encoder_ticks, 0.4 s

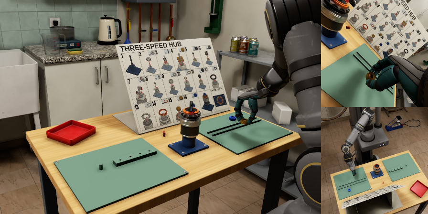R joints -1 27 -52 108 70 47 -90, 445 -253 60, -1 0 -100, 100 -1 -1, 19, tips 13 24 104, 20 56 105, 6 56 105. Torso joints 531. Base. Camera -108 461 422, 76 -54 -36, -57 -82 3
2040,2352,1460,3275,2844,2587,1026,19,13,24,104,20,56,105,6,56,105,531,0,0,2048

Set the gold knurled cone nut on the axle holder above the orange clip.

1734,2173,1335,3321,2585,2495,1336,4,14,36,100,19,51,103,5,49,103,530,0,0,2048
